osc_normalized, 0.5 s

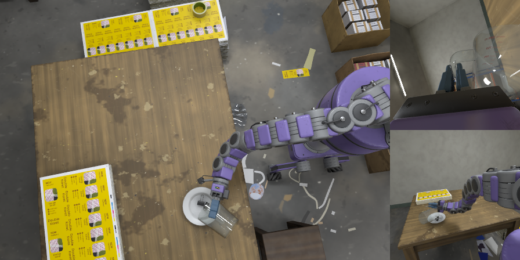R 720 340 188, 37 92 9, -15 15 -98, 12. Base. Camera 782 269 1561, -3 -21 -98, -99 13 0

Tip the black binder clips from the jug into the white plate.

[0.008, -0.008, 0.002, 0.010, 0.011, 0.000, 1.00, 0.000, 0.000, 0.000]
